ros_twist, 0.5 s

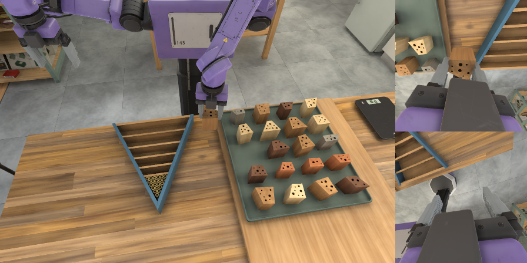R 388 -413 352, 0 0 -100, 0 -100 0, 94. L 465 52 194, 0 0 -100, -9 -100 0, 52. Base. Camera 940 9 787, -56 0 -83, 0 100 0

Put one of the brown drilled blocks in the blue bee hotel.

right_twist: {linear: {x: 0.000, y: 0.000, z: 0.000}, angular: {x: 0.00, y: 0.00, z: 0.00}}
right_gripper: {position: 0.094}
left_twist: {linear: {x: -0.062, y: -0.120, z: -0.006}, angular: {x: 0.01, y: 0.00, z: -1.57}}
left_gripper: {position: 0.042}
cmd_vel: {linear: {x: 0.000, y: 0.000}, angular: {z: 0.000}}
